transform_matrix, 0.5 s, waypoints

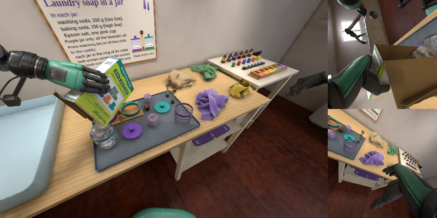R 395 -390 283, 0 0 -100, 97 25 0, 96, tips 15 -12 123, 21 106 124, 4 106 125, -13 107 122, -28 104 102. L 485 261 265, 71 -29 -63, 40 92 2, 49, tips 15 -13 124, 21 -77 125, 4 -77 125, -12 -76 121, -27 -76 109. Base. Head 3 37. Camera 139 5 498, 72 4 -70, 5 -100 -1
right matrix: -0.254 0.967 0.000 0.395 0.967 0.254 0.005 -0.390 0.004 0.002 -1.000 0.283; gripper: 0.096; thumb: 0.015 -0.012 0.123; index: 0.021 0.106 0.124; middle: 0.004 0.106 0.125; ring: -0.013 0.107 0.122; little: -0.028 0.104 0.102
left matrix: -0.576 0.397 0.715 0.485 0.268 0.918 -0.293 0.261 -0.772 0.023 -0.635 0.265; gripper: 0.049; thumb: 0.015 -0.013 0.124; index: 0.021 -0.077 0.125; middle: 0.004 -0.077 0.125; ring: -0.012 -0.076 0.121; little: -0.027 -0.076 0.109
base: 0.000 0.000 0.000
head: 0.050 0.645

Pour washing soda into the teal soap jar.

right matrix: -0.254 0.967 -0.001 0.396 0.967 0.254 0.005 -0.391 0.005 0.000 -1.000 0.282
left matrix: -0.568 0.392 0.723 0.495 0.263 0.919 -0.293 0.258 -0.780 0.024 -0.626 0.267; gripper: 0.034; thumb: 0.011 -0.044 0.117; index: 0.020 -0.062 0.123; middle: 0.004 -0.068 0.123; ring: -0.012 -0.073 0.120; little: -0.026 -0.074 0.109
base: -0.001 0.000 -0.001
